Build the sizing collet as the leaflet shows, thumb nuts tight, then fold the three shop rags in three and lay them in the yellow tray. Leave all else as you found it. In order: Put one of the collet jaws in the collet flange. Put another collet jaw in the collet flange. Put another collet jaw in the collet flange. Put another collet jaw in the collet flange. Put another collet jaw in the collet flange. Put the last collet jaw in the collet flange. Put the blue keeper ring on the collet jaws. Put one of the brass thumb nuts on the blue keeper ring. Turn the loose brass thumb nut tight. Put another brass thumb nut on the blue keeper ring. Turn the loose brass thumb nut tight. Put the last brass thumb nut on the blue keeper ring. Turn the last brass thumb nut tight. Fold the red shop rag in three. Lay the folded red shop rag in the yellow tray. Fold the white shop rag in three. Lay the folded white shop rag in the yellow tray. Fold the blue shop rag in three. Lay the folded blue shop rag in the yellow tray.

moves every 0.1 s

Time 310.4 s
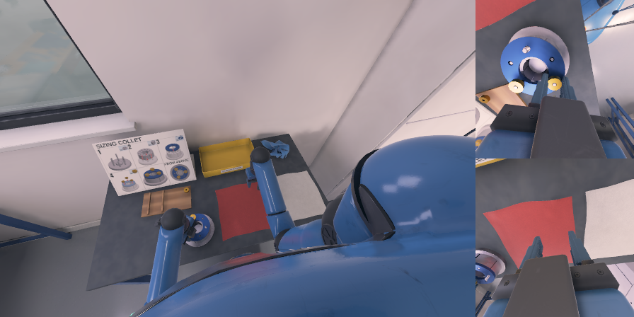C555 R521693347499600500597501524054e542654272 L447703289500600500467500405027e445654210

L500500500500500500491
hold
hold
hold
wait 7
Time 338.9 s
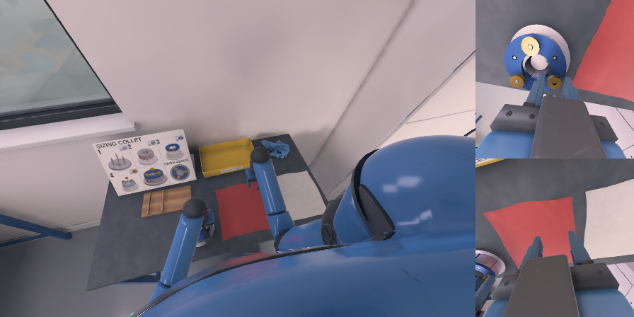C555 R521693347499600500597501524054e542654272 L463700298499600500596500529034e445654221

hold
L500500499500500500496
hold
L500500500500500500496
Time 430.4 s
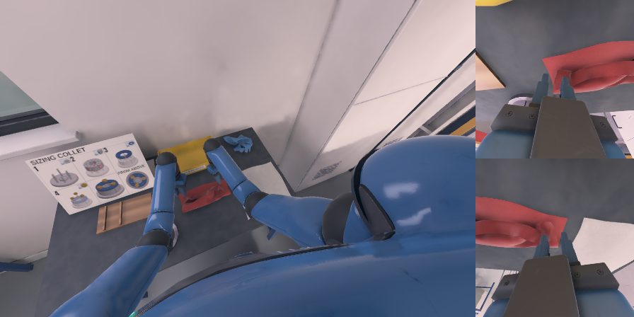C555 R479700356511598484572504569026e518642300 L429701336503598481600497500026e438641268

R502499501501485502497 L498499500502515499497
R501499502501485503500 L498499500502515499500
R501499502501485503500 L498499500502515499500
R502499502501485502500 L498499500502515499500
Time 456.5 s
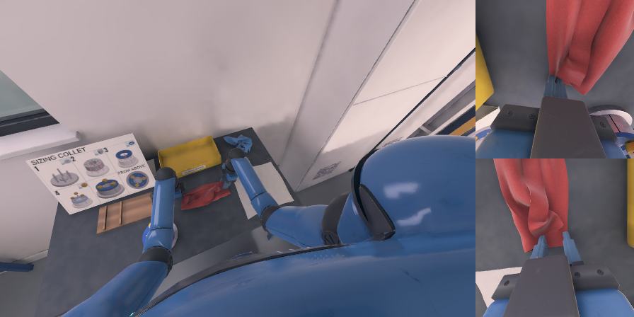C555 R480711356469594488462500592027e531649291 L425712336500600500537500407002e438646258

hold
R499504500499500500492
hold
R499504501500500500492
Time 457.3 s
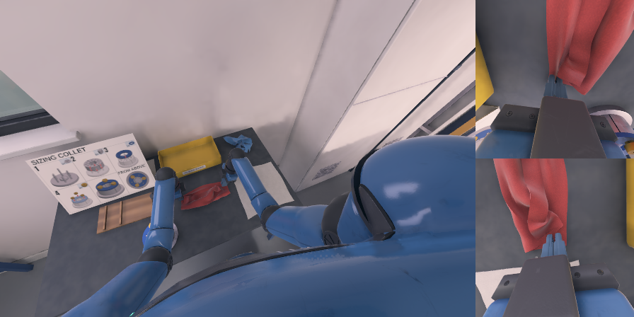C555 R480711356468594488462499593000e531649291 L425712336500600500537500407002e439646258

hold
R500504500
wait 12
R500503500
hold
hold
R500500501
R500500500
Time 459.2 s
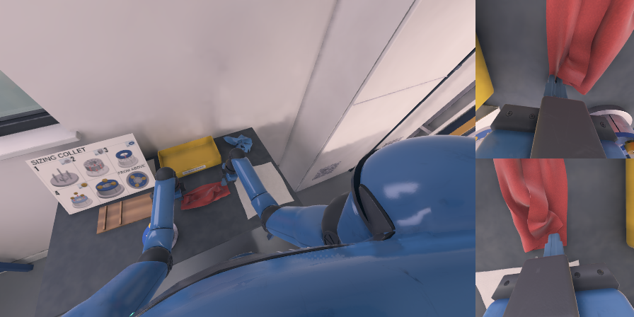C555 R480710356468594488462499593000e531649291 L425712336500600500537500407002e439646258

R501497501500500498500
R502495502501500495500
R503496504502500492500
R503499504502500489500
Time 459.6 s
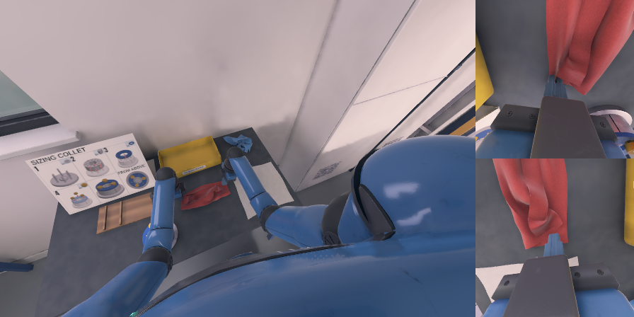C555 R481709356473596489462500593000e530649291 L425712336500600500537500407002e438646258

R503500504502500490500
hold
hold
L500500501500500500500
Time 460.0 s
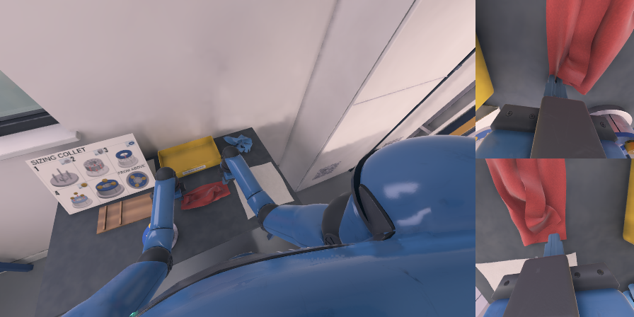C555 R482709357484598491462502593000e529648292 L425712336500600500537500407002e439646258

hold
hold
hold
hold
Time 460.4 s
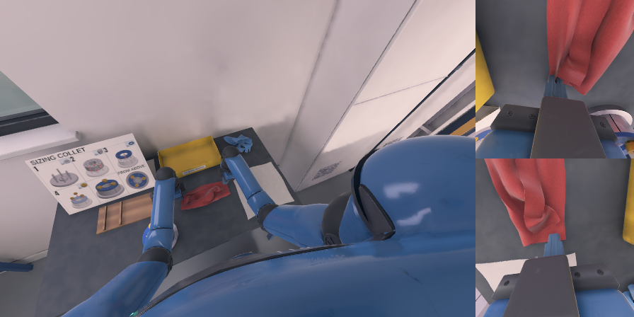C555 R482709357484598491462502593000e529648291 L426712335500600500537500407002e439646257

R501500501501500498540
R502500502502500495540
R504500503503500491540
R505501503503500489540
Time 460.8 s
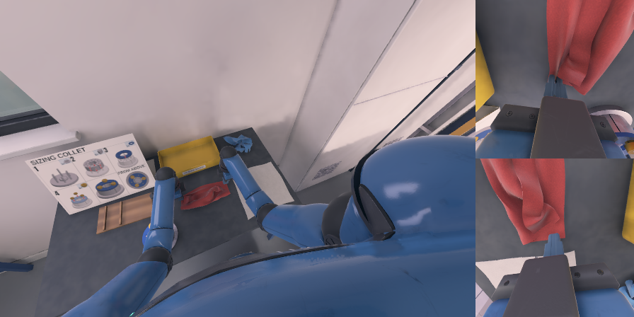C555 R483709357489599493462502593000e528648292 L426712336500600500537500407002e439646257

R504502503503500490540
R502502502502500494533
R501503501
R501504501500499499500
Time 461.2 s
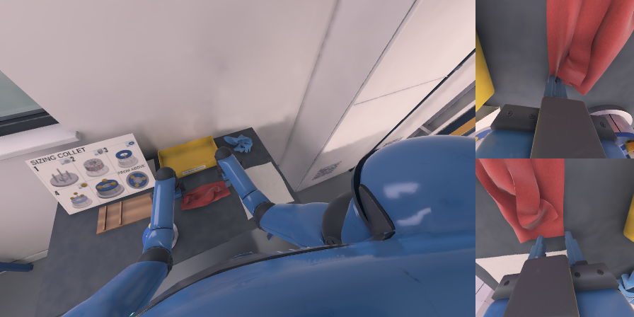C555 R485710359501600496463504593041e526647293 L426712336500600500537500407002e439646257

R500503500
R500502500500500500500
hold
hold
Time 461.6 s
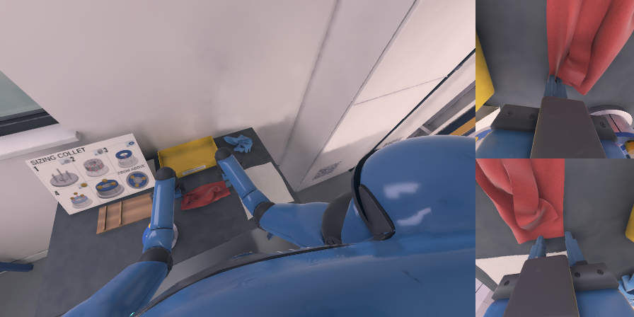C555 R485711359501600496462504593041e525647293 L426712336500600500537500407002e439646257

hold
hold
hold
R500499499
hold
R500500499
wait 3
R500501500
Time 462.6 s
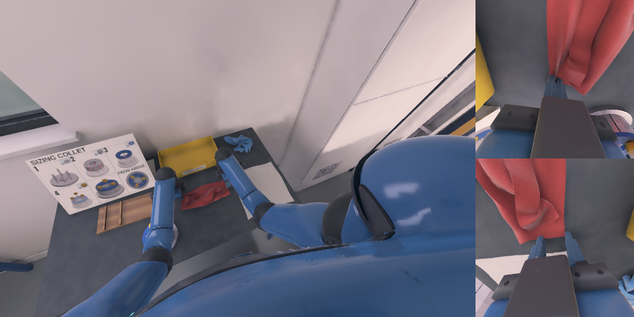C555 R485711358502600496462504593041e526647292 L426712336500600500537500407002e439646257

R500503500
R500504500
R500504500
hold
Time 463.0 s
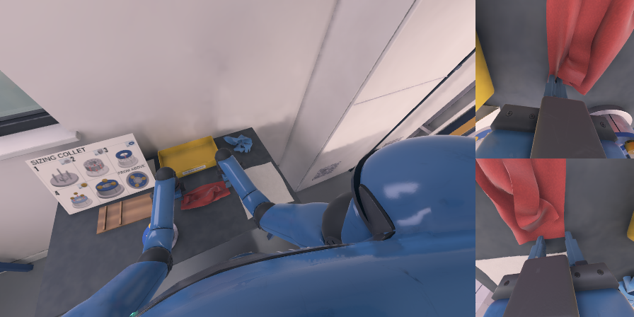C555 R485712359501600497462503593041e525647293 L426712336500600500537500407002e439646258

hold
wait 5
R500501500
hold
R500500500
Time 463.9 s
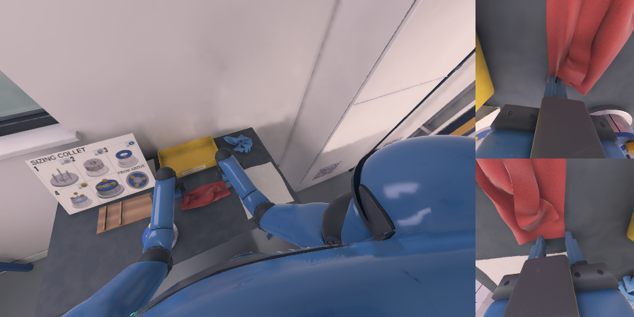C555 R485712358501600497462504593041e526647293 L426712336500600500537500407002e439646257

R500499501
R499499502
R499500502
hold
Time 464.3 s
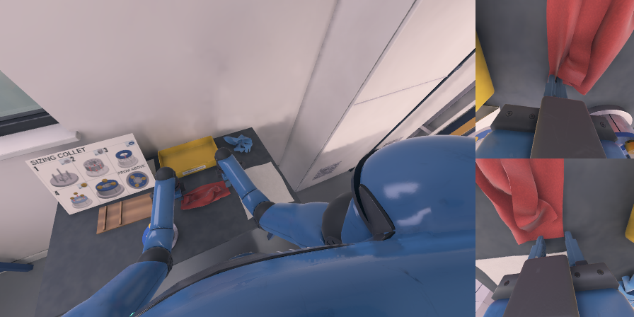C555 R484711359501600496462504593041e525647293 L426712336500600500537500407002e439646257

R500500501
hold
hold
hold
R500501499
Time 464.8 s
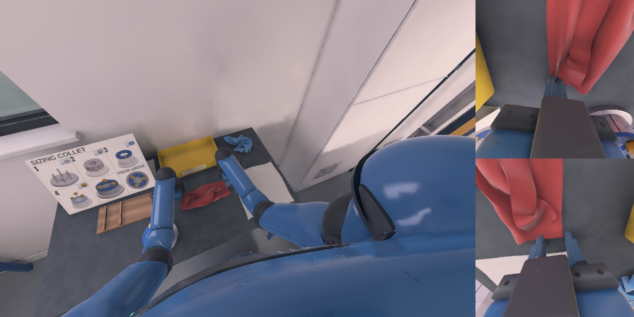C555 R484711359502600496462504593041e525646293 L426712336500600500537500407002e439646257

R500502499
R500503500
R500503500
hold
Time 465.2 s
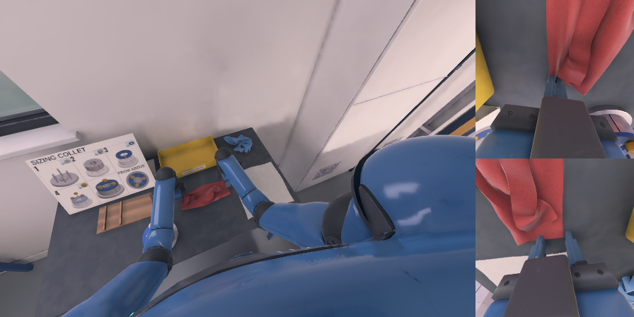C555 R484712359501600497462503593041e525647294 L426712336500600500537500407002e439646258

R500504500
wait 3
R500504500500500500492
R501503499
R501503498
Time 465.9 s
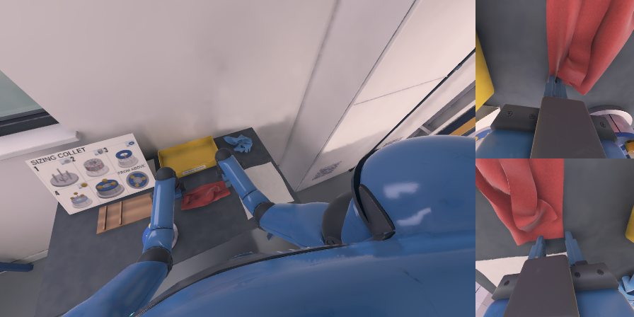C555 R484712359501600497462503593041e525647293 L426712336500600500537500407002e439646257

R501503497
R502503496
R502503496500500500492
R502504496
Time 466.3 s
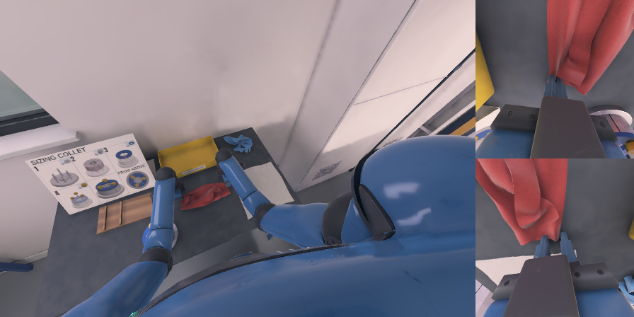C555 R485712358501600497462503592025e526647292 L426712336500600500537500407002e439646257

R501504498500500500492
R501504497
R501504499500500499493
R501504498
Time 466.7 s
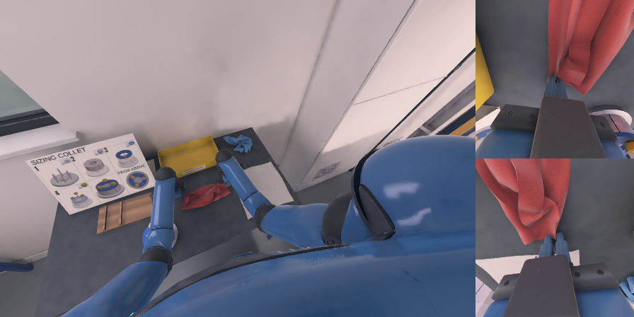C555 R485712357502600496462504592011e526648292 L425712336500600500537500407002e439646258

R501504499501501500496
hold
R501503499500500500497
hold
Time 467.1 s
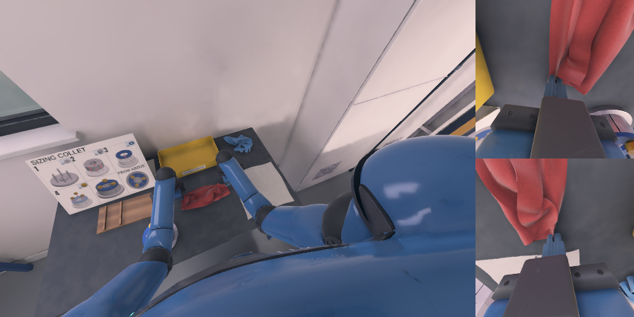C555 R486712356501600497462503593002e527648290 L426712336500600500537500407002e439646257

R501504499
hold
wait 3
R500499500500500500500 L500496500
R500494501502500500500 L500491499501500501500
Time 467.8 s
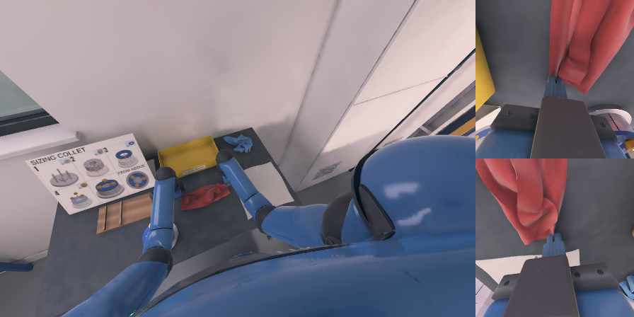C555 R486711356501600497462503593002e527648290 L426710335500600500537500407002e439646257

R498483503505500501500 L501481498503500501500
R497473504507500503500 L502473497505499502500
R498469503509500504500 L502469497508499503500
R500469501510500504500 L501469497510500504500
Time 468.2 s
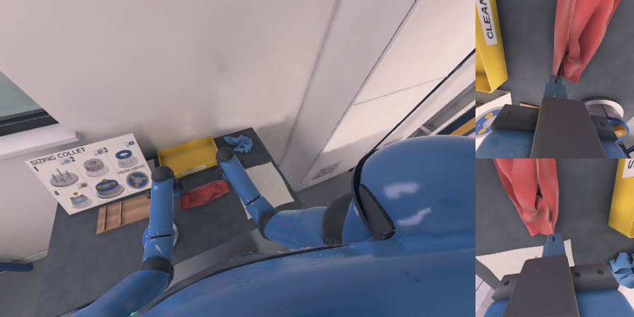C555 R485700358496599509462490592002e529650286 L426699334496599510538511408002e440649251

R500469500512500504500 L501469499511500505500
R500469500512500505500 L501470500512500505500
R500469500512500505500 L500470500512500505500
R499470501512500505500 L499470501512500505500
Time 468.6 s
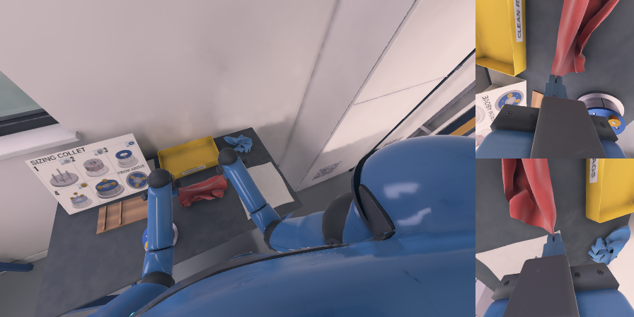C555 R485686358489595528464470588002e533652279 L426685334488595528536530412002e442652243

R498470503512500505500 L499469503512500505500
R498469505511500505500 L498469505511500504500
R498469507511500504500 L497469507511500504500
R496469509511500504500 L496470509511500505500
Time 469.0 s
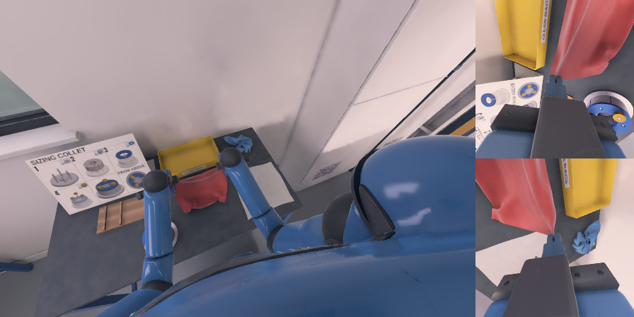C555 R484672360483588544467453582002e535653275 L425671337482588544533548419002e443652239

R495469510510500504500 L496470509510500505500
R496469510510500504500 L497469509510500504500
R496469509511500504500 L497469509511500504500
R496470508510500504500 L496470508510500504500
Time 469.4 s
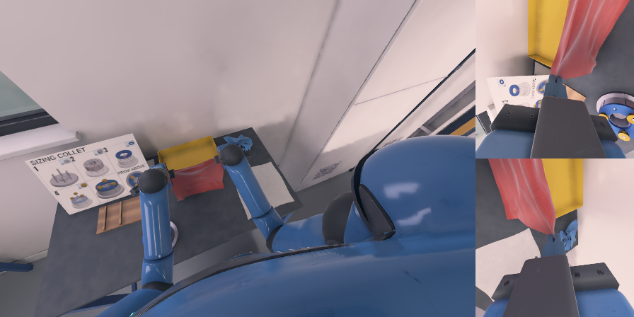C555 R482658364477579557470439573002e535653275 L424657341477579557530562427002e443652239

R498478506508500503500 L498477506507500503500
R499487504505500502500 L499486504505500502500
R499494502 L499494502
hold
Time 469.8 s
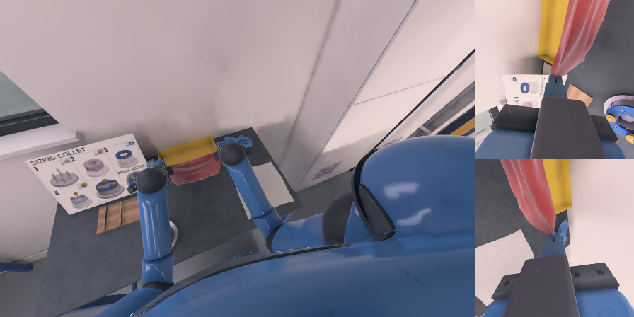C555 R481652366476575562471434569002e534653276 L423652342475574562528567431002e443652240

hold
L500500500
hold
hold
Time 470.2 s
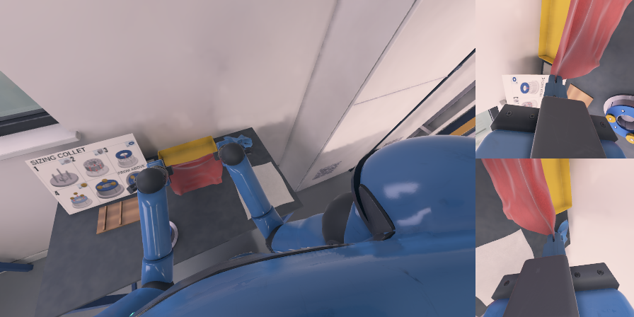C555 R481653366476575562471434569002e534653276 L423652342475575562528567431002e443652240

hold
hold
R501502498 L501502498
R502505495 L502505495
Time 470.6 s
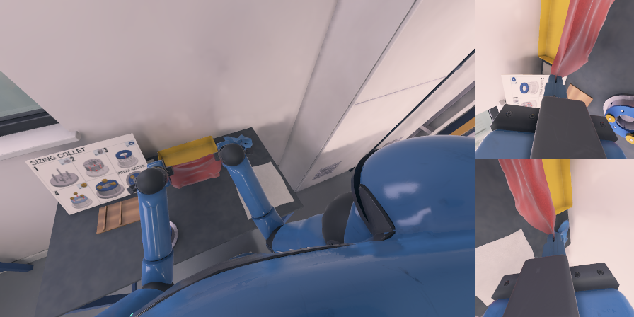C555 R481653365476575561471434569002e535653275 L423653342475575562528567431002e444652239

R504508490499500500500 L503509491499500500500
R506512487 L505513487498500499500
R506514485498500500500 L506515485498500499500
R506514485497500500500 L506515485498500499500
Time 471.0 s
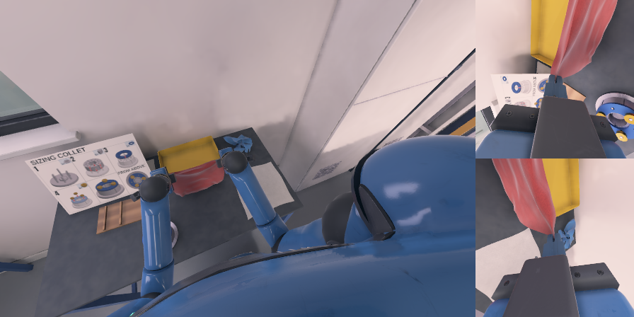C555 R484659360476577559471436571002e539654270 L425659336476577560529564429002e444653233

R506515485496500499500 L506515486496500499500
R506515485495500498500 L506515485495500498500
R506515485494499497500 L506515485494500497500
R506515484494499497500 L506515484494500498500
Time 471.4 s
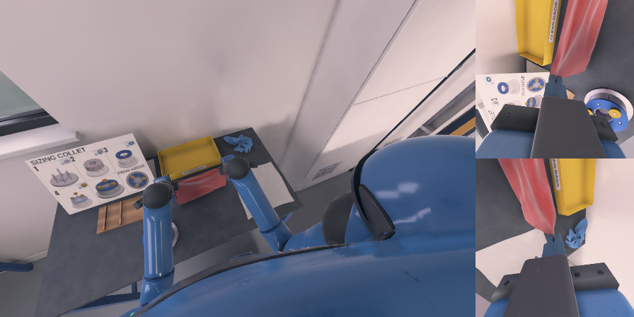C555 R486665354478581554469442575002e542654265 L428664330478581554531559425002e445654228

R507514484494500498500 L507515484494500498500
R507514484495500498500 L507515484494500498500
R507514485495500498500 L506514484495501498500
R506515484494500498500 L506514484495500497500
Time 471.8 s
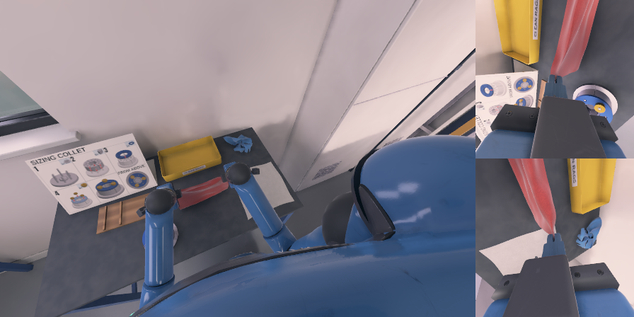C555 R489672346481587546467450580002e545654261 L431672322481586546532550420002e445654223

R506515484494500497500 L506514484494500497500
R506514485494500497500 L506515485494500498500
R506514485494500498500 L506515485494500498500
R506515484494500498500 L507515484494500497500
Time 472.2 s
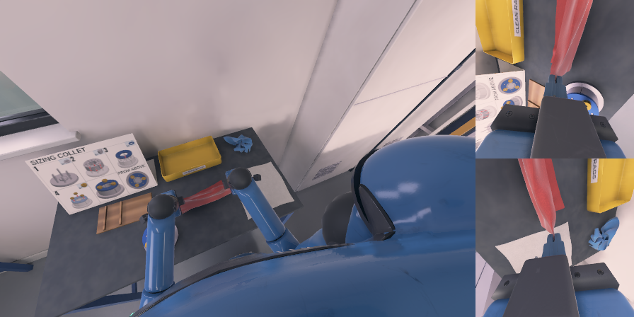C555 R492679339484591538466459584002e547654258 L434679315484591539534542416002e445654219

R507515484494500498500 L507515484494500497500
R507515485495500498500 L506515484494500498500
R506515485495500497500 L506514485494500498500
R506515485494500497500 L506515485494500498500
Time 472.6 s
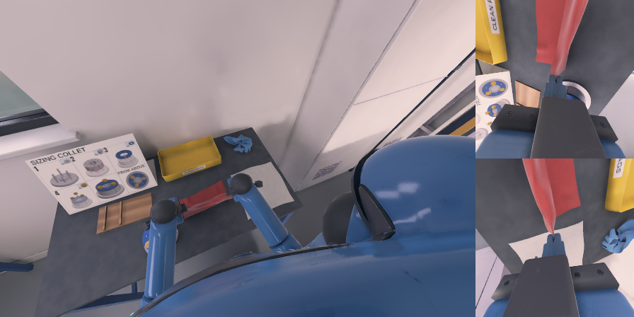C555 R495686332488594530464467587002e550654255 L437685309487594530536533412002e445654215

R506515485494500498500 L506516485494500497500
R506515485494500498500 L506515485494500497500
R506515485494500498500 L506515485495500498500
R506515485494500498500 L506515485495500498500
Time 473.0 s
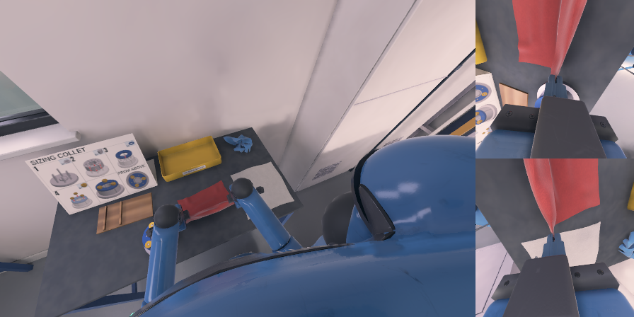C555 R498693325490597522463476590002e552653252 L439693302491597522537524410002e445654211

R506515485494500497500 L506515485494500498500
R506515485494500497500 L506515485494500497500
R506515485494500498500 L506515485494500497500
R506515485495500498500 L506515485494500498500
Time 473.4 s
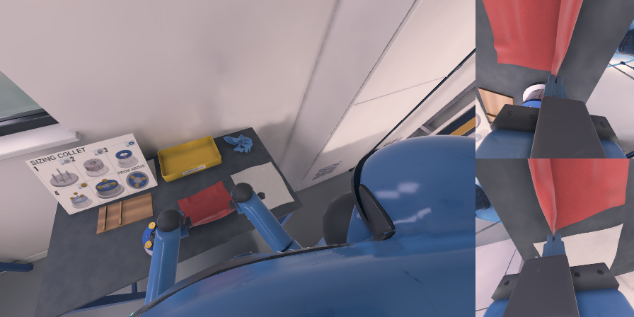C555 R500700318494599513463486592002e554653250 L442699295495599513537514408002e445654208

R506514485496500498500 L507514485495500498500
R506513485496500498500 L507513484496500498500
R507513484496500499500 L506513484497500499500
R506512485 L505512485498500499500
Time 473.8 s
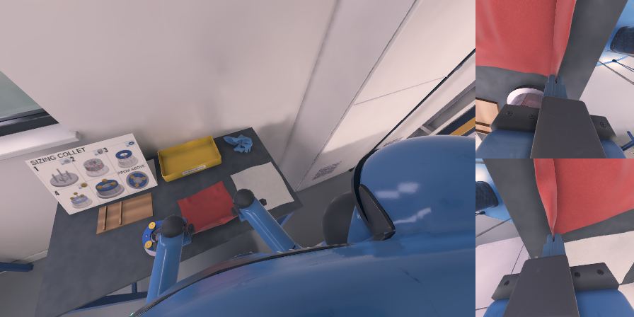C555 R503705313496600508462491592002e557652247 L445705289496600508538509408002e444653204

R504509489499500500500 L504509489
R503505493499500499500 L503505493499500499500
L502502497
hold
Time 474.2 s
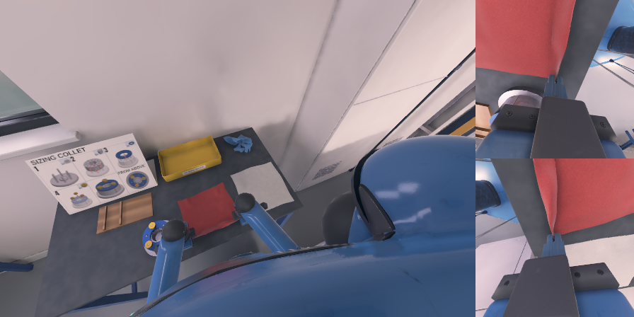C555 R504708309497600507462493592002e559652246 L446708286498600507538507408002e444652202

R500500500
hold
hold
R500498500499500500500 L500498500499500500500
R499495501 L499497501498500500500
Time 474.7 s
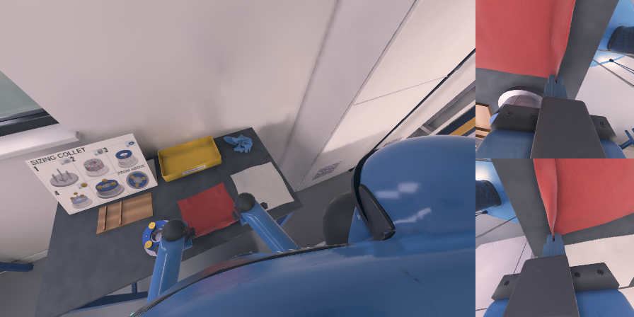C555 R504708309497600506462493592002e559652246 L446707286498600506538507408002e444652202

R498491504498500499500 L499495502497500500500
R497489506496500498500 L498493504496500499500
R496489509496500498500 L497492506496500498500
R495491510497500498500 L497494507497500498500
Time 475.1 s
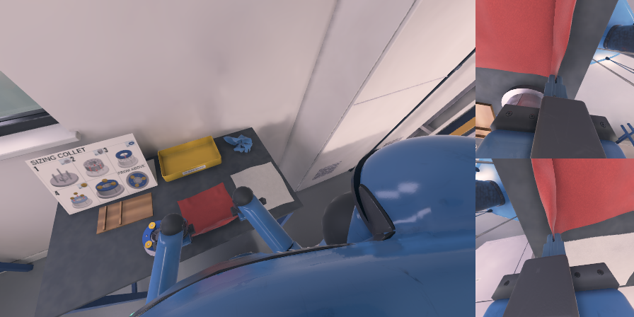C555 R503703312499600502462498593002e555653250 L445705287499600501538501407002e445653207

R495493511497500499500 L497496507497500499500
R495495512497500499500 L496497507497500499500
R494497512497500499500 L496497508497500499500
R494498512497500499500 L496498509497500499500
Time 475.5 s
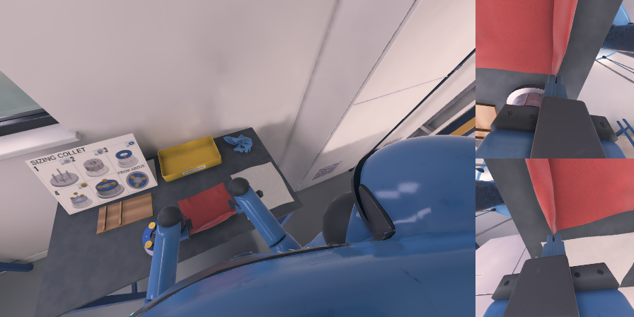C555 R501701317501600497462503593002e549654256 L444703291501600497538497407002e445654213

R494499513497500499500 L496500509497500499500
R494500513497500499500 L496501509498500499500
R494502512498500499500 L496502508498500499500
R494503512498500499500 L497502508497500499500
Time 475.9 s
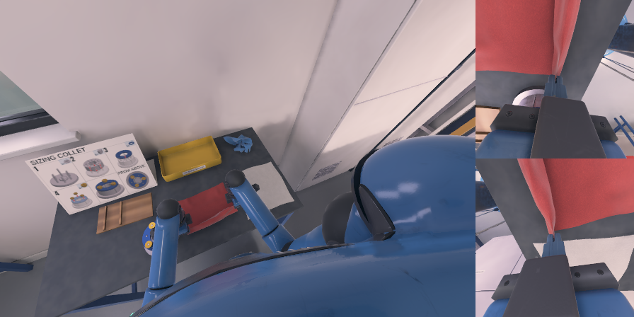C555 R498701322502600493462507592002e544654263 L442704294503600493538493408002e445654219

R495504511498500499500 L497503507497500499500
R495506511497500499500 L496504507497500499500
R495508511497500499500 L497506507497500499500
R495509509497500498500 L498507506497500499500
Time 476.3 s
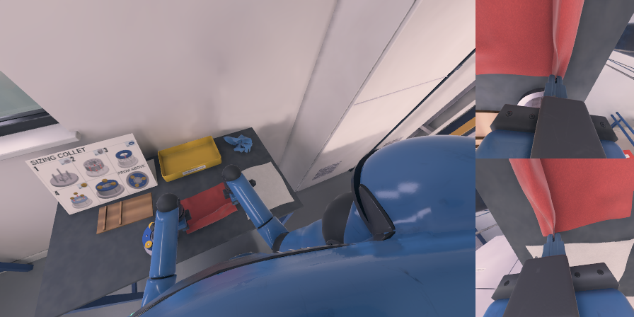C555 R496704327504599489462511592002e539654269 L440705297504599489538488408002e444654225

R496510507497500498500 L498508504497500499500
R497511505497500499500 L498507503497500499500
R499509503 L499506502498500499500
R499505502499500500500 L500504501499500499500
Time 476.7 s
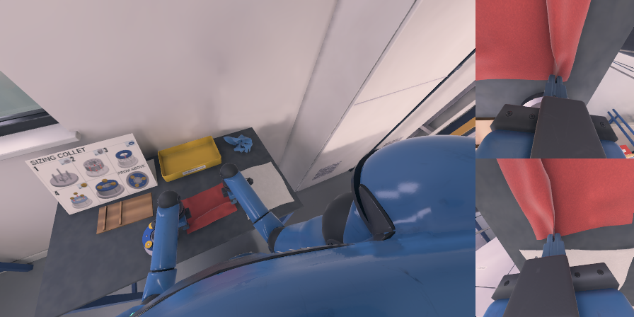C555 R494709330506599485463516591002e537653273 L440709299506599484537483409002e444654229

R500502501
R500501500
hold
hold
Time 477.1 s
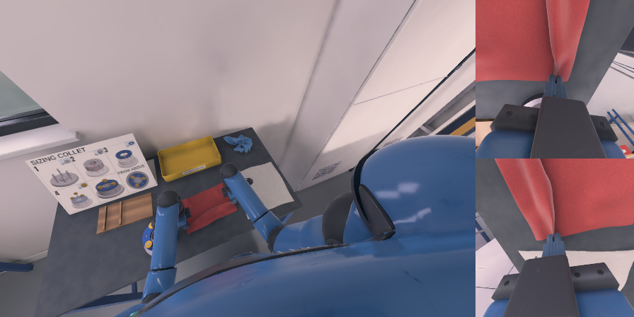C555 R494709330506599484463517591002e536653274 L440709300507598484537483409002e444654230

hold
hold
R499498502503500501540 L499500500503500502540
R498496504506500502540 L498498502506500503540
R498497505505500501540 L498498504506500503540
